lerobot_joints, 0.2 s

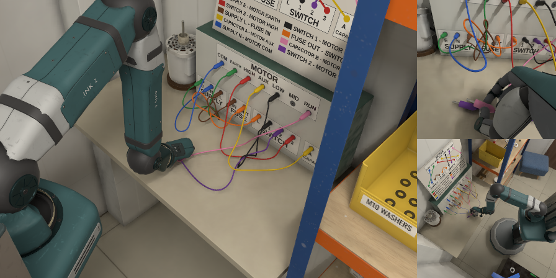R joints 12 67 119 -56 50, 553 -72 822, 46 37 -81, 64 -77 0, 0, tips 18 35 105, 19 57 108, 7 44 64. Torso joints 759. Base. Camera -258 -393 1717, 69 19 -70, 27 -96 1
{"j1.pos": 12.5, "j2.pos": 67.5, "j3.pos": 119.0, "j4.pos": -56.4, "j5.pos": 50.4, "grip.pos": 0, "thumb_x.pos": 17.7, "thumb_y.pos": 34.9, "thumb_z.pos": 105.5, "index_x.pos": 18.7, "index_y.pos": 56.6, "index_z.pos": 108.1, "middle_x.pos": 6.6, "middle_y.pos": 43.6, "middle_z.pos": 63.8, "t1.pos": 759.4, "forward.pos": 0.0, "left.pos": 0.0, "turn_left.pos": 0.0}

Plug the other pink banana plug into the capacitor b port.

{"j1.pos": 12.6, "j2.pos": 67.2, "j3.pos": 119.1, "j4.pos": -56.1, "j5.pos": 50.3, "grip.pos": 0, "thumb_x.pos": 18.4, "thumb_y.pos": 38.3, "thumb_z.pos": 104.0, "index_x.pos": 19.5, "index_y.pos": 51.6, "index_z.pos": 105.5, "middle_x.pos": 6.6, "middle_y.pos": 44.4, "middle_z.pos": 62.6, "t1.pos": 759.4, "forward.pos": 0.0, "left.pos": 0.0, "turn_left.pos": 0.0}
